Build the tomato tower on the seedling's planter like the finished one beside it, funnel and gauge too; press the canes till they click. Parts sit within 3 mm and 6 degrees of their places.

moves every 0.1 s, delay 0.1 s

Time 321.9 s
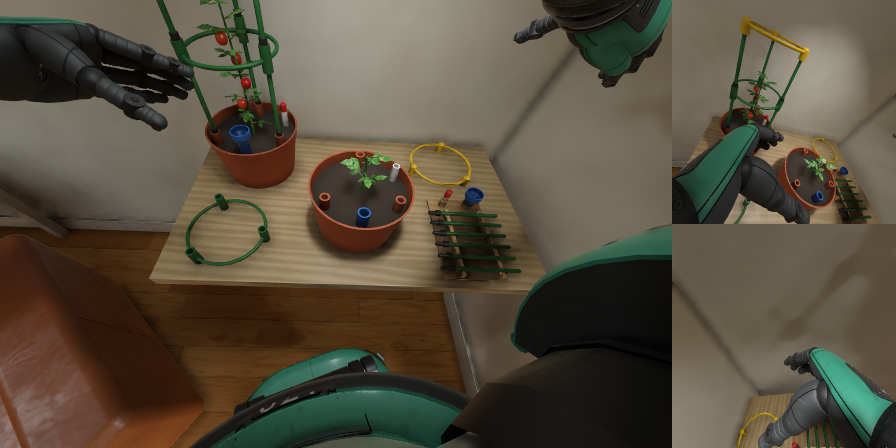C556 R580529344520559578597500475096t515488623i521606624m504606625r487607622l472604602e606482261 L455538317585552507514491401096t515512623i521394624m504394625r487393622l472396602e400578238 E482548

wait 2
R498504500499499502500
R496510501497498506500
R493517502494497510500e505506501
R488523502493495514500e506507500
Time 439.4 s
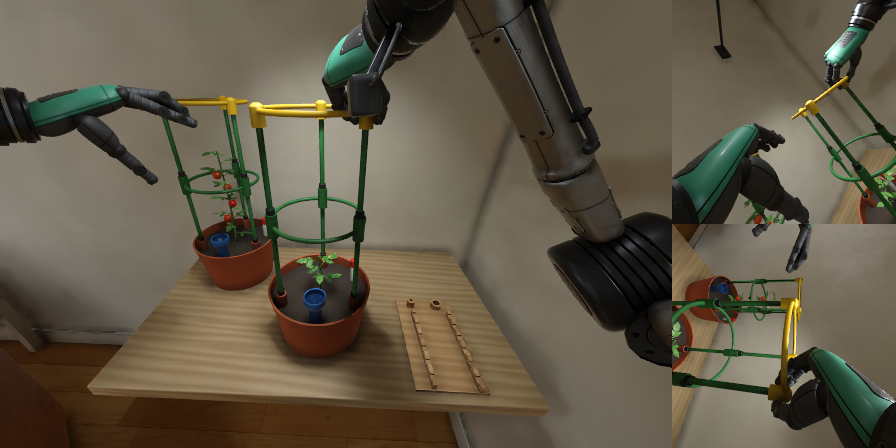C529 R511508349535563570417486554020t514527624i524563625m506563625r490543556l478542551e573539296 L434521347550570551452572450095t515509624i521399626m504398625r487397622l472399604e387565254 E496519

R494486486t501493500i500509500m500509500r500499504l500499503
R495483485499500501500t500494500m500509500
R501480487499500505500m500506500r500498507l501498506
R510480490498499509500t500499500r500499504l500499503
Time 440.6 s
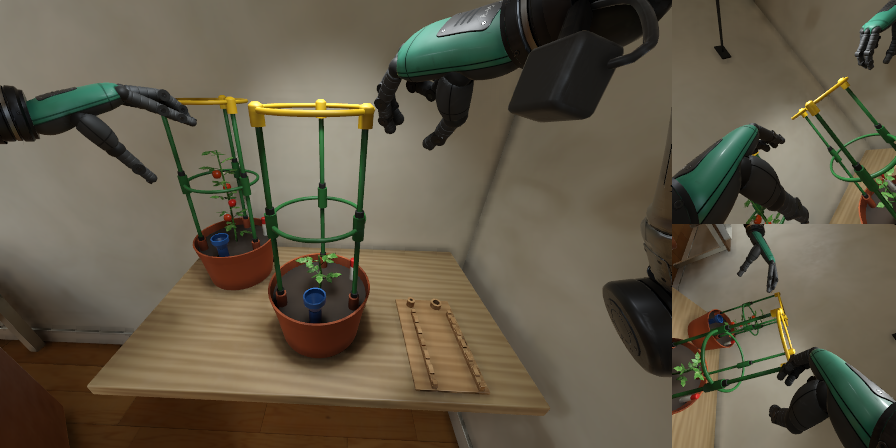C529 R525513327508574567423462551036t515521624i524572625m506572625r490541565l478540559e589553289 L434521347550570551452572450095t515509624i521399626m504398625r487397622l472399604e387565254 E496519

R501506495
hold
R500500500
hold
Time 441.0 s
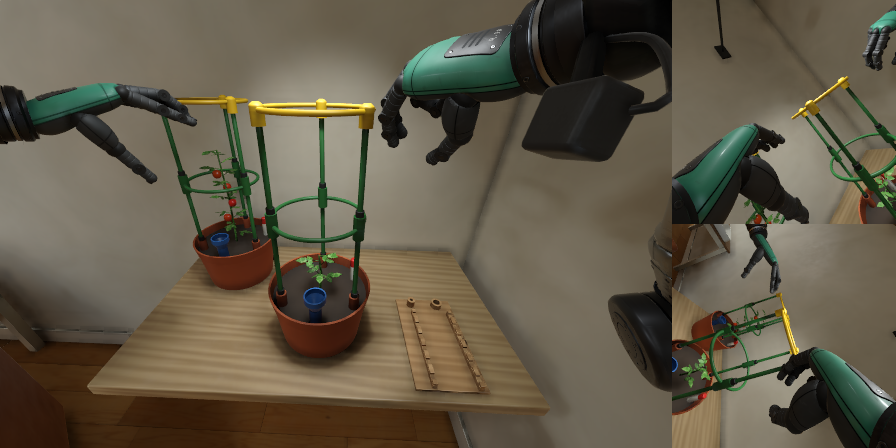C529 R525515326508575566424462552036t515521624i524572625m506572625r490540566l479539559e590554288 L434521347550570551452572450095t515509624i521399626m504398625r487397622l472399604e387564254 E496519

hold
hold
hold
hold
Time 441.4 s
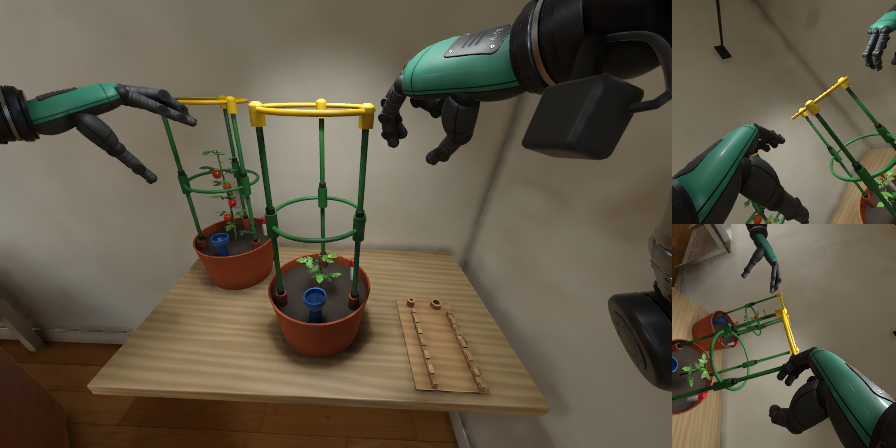C529 R525515326508575566424462552036t515521624i524572625m506572625r490540566l479539559e590554288 L434521347550570551452572450095t515509624i521399626m504398625r487397622l472399604e387564254 E496519

hold
hold
hold
hold
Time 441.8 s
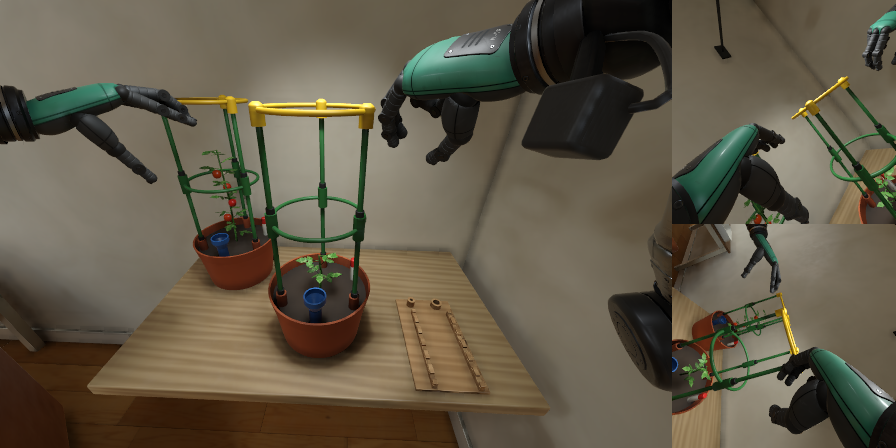C529 R525515326508575566424462552036t515521624i524572625m506572625r490540566l479539559e590554288 L434521347550570551452572450095t515509624i521399626m504398625r487397622l472399604e387564254 E496519

done
